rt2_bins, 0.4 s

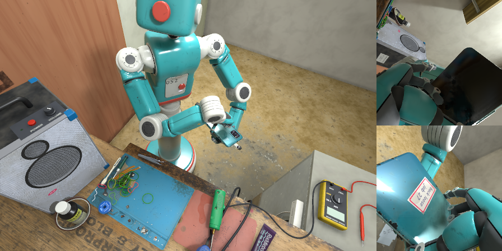R 309 81 103, 5 -2 -100, -18 98 -3, 47, tips 11 -6 81, 12 72 79, 4 30 42, -6 28 37, -15 28 34. L 327 83 91, 7 0 100, -14 99 1, 60, tips 11 18 77, 15 -78 78, 4 -25 70, -7 -25 71, -17 -61 71. Camera 601 -220 651, -50 29 -81, 41 91 7

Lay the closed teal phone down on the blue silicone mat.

0 130 121 129 128 128 122 125 128 128 128 128 128 128 128 128 128 128 128 128 128 128 128 129 128 111 128 128 128 16 128 128 128 128 128 128 128 128 128 128 128 128 128 128 128
